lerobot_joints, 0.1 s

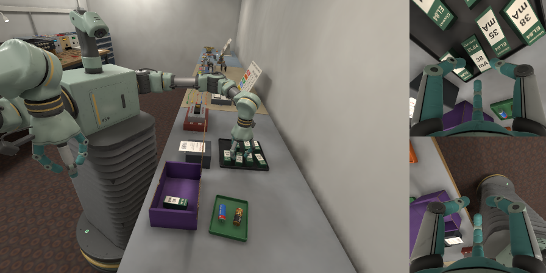R joints 121 62 -86 124 -110 134 32, 340 -291 238, 0 1 -100, -97 26 0, 36, tips 0 -26 146, 22 13 147, -22 13 146. L joints 94 37 -93 78 -122 109 27, 582 258 63, 0 0 -100, 93 37 0, 51, tips 0 34 147, 29 -17 146, -29 -17 147. Torso joints 254. Base. Camera 797 -433 576, -42 74 -53, 84 53 7
{"right_j1.pos": 120.9, "right_j2.pos": 61.7, "right_j3.pos": -86.3, "right_j4.pos": 124.2, "right_j5.pos": -109.7, "right_j6.pos": 134.4, "right_j7.pos": 32.5, "right_grip.pos": 25, "right_thumb_x.pos": 0.0, "right_thumb_y.pos": -26.2, "right_thumb_z.pos": 146.4, "right_index_x.pos": 22.3, "right_index_y.pos": 13.1, "right_index_z.pos": 146.7, "right_middle_x.pos": -22.2, "right_middle_y.pos": 13.1, "right_middle_z.pos": 146.5, "left_j1.pos": 94.3, "left_j2.pos": 37.5, "left_j3.pos": -93.4, "left_j4.pos": 77.9, "left_j5.pos": -121.7, "left_j6.pos": 109.2, "left_j7.pos": 27.0, "left_grip.pos": 36, "left_thumb_x.pos": 0.0, "left_thumb_y.pos": 33.6, "left_thumb_z.pos": 146.8, "left_index_x.pos": 29.2, "left_index_y.pos": -17.0, "left_index_z.pos": 146.4, "left_middle_x.pos": -29.1, "left_middle_y.pos": -17.0, "left_middle_z.pos": 146.7, "t1.pos": 254.0, "forward.pos": 0.0, "left.pos": 0.0, "turn_left.pos": 0.0}

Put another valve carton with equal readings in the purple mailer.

{"right_j1.pos": 120.9, "right_j2.pos": 61.7, "right_j3.pos": -86.3, "right_j4.pos": 124.2, "right_j5.pos": -109.7, "right_j6.pos": 134.4, "right_j7.pos": 32.5, "right_grip.pos": 26, "right_thumb_x.pos": 0.0, "right_thumb_y.pos": -26.2, "right_thumb_z.pos": 146.2, "right_index_x.pos": 22.6, "right_index_y.pos": 13.5, "right_index_z.pos": 146.6, "right_middle_x.pos": -22.6, "right_middle_y.pos": 13.2, "right_middle_z.pos": 146.6, "left_j1.pos": 92.1, "left_j2.pos": 37.6, "left_j3.pos": -93.2, "left_j4.pos": 78.1, "left_j5.pos": -122.2, "left_j6.pos": 107.2, "left_j7.pos": 28.2, "left_grip.pos": 36, "left_thumb_x.pos": 0.0, "left_thumb_y.pos": 33.3, "left_thumb_z.pos": 146.7, "left_index_x.pos": 28.9, "left_index_y.pos": -16.8, "left_index_z.pos": 146.3, "left_middle_x.pos": -28.8, "left_middle_y.pos": -16.4, "left_middle_z.pos": 146.5, "t1.pos": 254.0, "forward.pos": 0.0, "left.pos": -0.3, "turn_left.pos": 0.0}
